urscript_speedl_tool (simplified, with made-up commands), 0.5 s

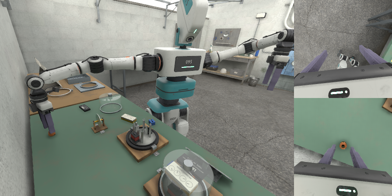R -509 464 598, 0 100 0, 82 0 -57, 58. L 708 229 749, 0 100 0, -49 0 -87, 128. Base. Camera 1363, 1 41 91, 100 -3 0

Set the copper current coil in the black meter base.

right: speedl(in_tool([0.000, 0.000, 0.062, 0.00, 0.00, 0.00]), a=5)
right: rq_move(219)
left: speedl(in_tool([0.000, 0.000, 0.000, 0.00, 0.00, 0.00]), a=5)
left: rq_move(0)
set_base([0.000, 0.000, 0.000])
